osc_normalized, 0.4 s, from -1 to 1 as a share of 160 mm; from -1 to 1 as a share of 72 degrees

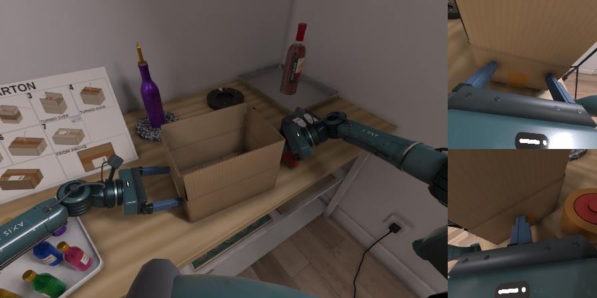R 532 -270 804, 17 86 -48, 98 -19 0, 0. L 482 22 812, 18 -93 -33, -98 -19 1, 104. Base. Head -15 44. Camera 109 -22 1281, 70 -19 -69, -26 -97 0

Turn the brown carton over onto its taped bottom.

[0.025, -0.062, 0.010, 0.000, -0.002, -0.016, 1.00, -0.031, 0.176, 0.226, 0.008, -0.015, 0.013, -0.59, 0.000, 0.000, 0.000, 0.000, 0.000]
